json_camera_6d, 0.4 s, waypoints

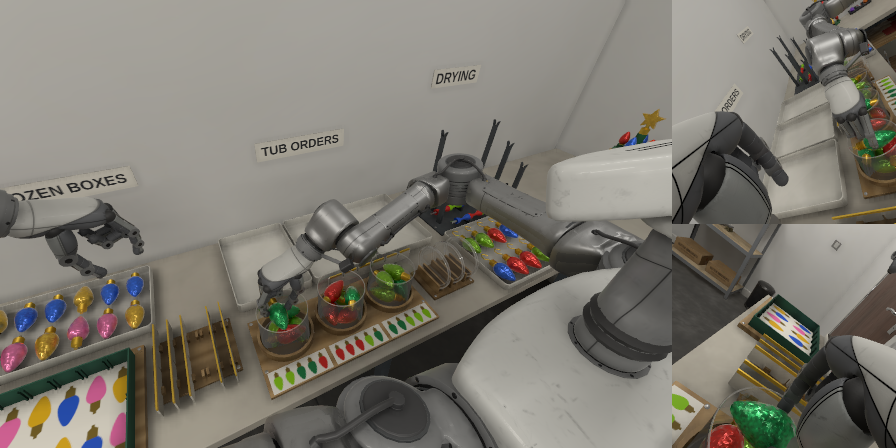R -129 186 681, -18 82 54, -87 12 -47, 20, tips 15 26 134, 17 75 136, 7 48 68, -11 47 60. L -365 59 515, 10 69 71, -65 58 -48, 28, tips 14 -21 134, 17 -81 136, 7 -47 80, -11 -44 71. Base. Camera 685, 2 -78 -62
{"right": {"position": [-0.129, 0.186, 0.681], "rotation": [0.452, 0.559, -0.695, -0.874, 0.122, -0.470], "gripper": 0.020, "thumb": [0.015, 0.026, 0.134], "index": [0.017, 0.075, 0.136], "middle": [0.007, 0.048, 0.068], "ring": [-0.011, 0.047, 0.060]}, "left": {"position": [-0.365, 0.059, 0.515], "rotation": [0.751, 0.419, -0.510, -0.653, 0.584, -0.482], "gripper": 0.028, "thumb": [0.014, -0.021, 0.134], "index": [0.017, -0.081, 0.136], "middle": [0.007, -0.047, 0.080], "ring": [-0.011, -0.044, 0.071]}, "base": [0.000, 0.000, 0.000]}

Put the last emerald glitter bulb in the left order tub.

{"right": {"position": [-0.133, 0.195, 0.686], "rotation": [0.451, 0.555, -0.699, -0.843, 0.009, -0.537], "gripper": 0.005, "thumb": [0.013, 0.037, 0.131], "index": [0.019, 0.064, 0.133], "middle": [0.007, 0.048, 0.068], "ring": [-0.011, 0.047, 0.060]}, "left": {"position": [-0.365, 0.059, 0.515], "rotation": [0.751, 0.419, -0.510, -0.653, 0.585, -0.481], "gripper": 0.027, "thumb": [0.013, -0.021, 0.134], "index": [0.017, -0.081, 0.136], "middle": [0.007, -0.047, 0.079], "ring": [-0.011, -0.044, 0.071]}, "base": [0.000, 0.000, 0.000]}
